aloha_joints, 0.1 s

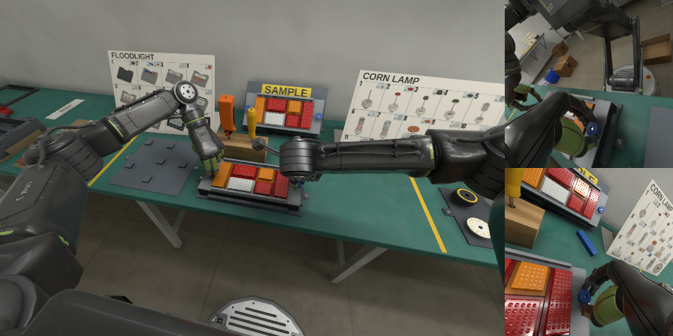R joints 94 18 -105 109 56 -93 118, 470 -41 56, 1 0 -100, 91 -41 1, 17, tips 13 30 124, 23 63 125, 6 61 125, -11 43 56, -22 42 51. L joints 75 43 -74 72 115 -101 -101, 468 238 56, -1 -1 -100, 67 74 -1, 18, tips 15 -30 124, 24 -63 125, 7 -62 125, -10 -43 56, -22 -42 51. Torso joints 350. Base. Head 12 48. Camera 100 18 512, 65 14 -75, 21 -98 0
[1.311, 0.750, -1.290, 1.254, 2.000, -1.761, -1.762, 0.18, 0.015, -0.030, 0.124, 0.024, -0.063, 0.125, 0.007, -0.062, 0.125, -0.010, -0.043, 0.056, -0.022, -0.042, 0.051, 1.648, 0.308, -1.825, 1.900, 0.979, -1.629, 2.066, 0.17, 0.013, 0.030, 0.124, 0.023, 0.063, 0.125, 0.006, 0.061, 0.125, -0.011, 0.043, 0.056, -0.022, 0.042, 0.051, 0.350, 0.000, 0.000, 0.000, 0.210, 0.839]

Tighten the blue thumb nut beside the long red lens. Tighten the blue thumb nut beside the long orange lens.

[1.300, 0.799, -1.268, 1.313, 2.011, -1.691, -1.629, 0.22, 0.015, -0.028, 0.124, 0.024, -0.067, 0.125, 0.007, -0.065, 0.125, -0.009, -0.043, 0.056, -0.021, -0.042, 0.051, 1.659, 0.350, -1.831, 1.935, 0.943, -1.546, 1.947, 0.21, 0.013, 0.028, 0.124, 0.023, 0.065, 0.125, 0.006, 0.064, 0.125, -0.011, 0.043, 0.055, -0.021, 0.041, 0.051, 0.350, 0.000, 0.000, 0.000, 0.211, 0.839]
